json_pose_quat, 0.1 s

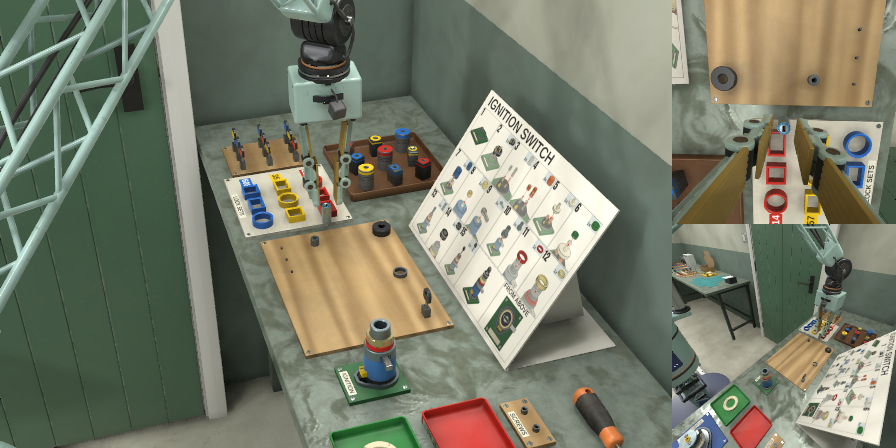R 636 699 73, 0 1 -100, -99 11 0, 30. Base. Camera 267 -676 938, 23 80 -55, 96 -28 -2
{"arm": {"position": [0.636, 0.699, 0.073], "rotation": [0.001, -0.667, 0.745, 0.003], "gripper": 0.030}, "base": [0.000, 0.000, 0.000]}

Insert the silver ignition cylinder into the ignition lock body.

{"arm": {"position": [0.636, 0.699, 0.065], "rotation": [-0.001, -0.670, 0.742, -0.003]}}
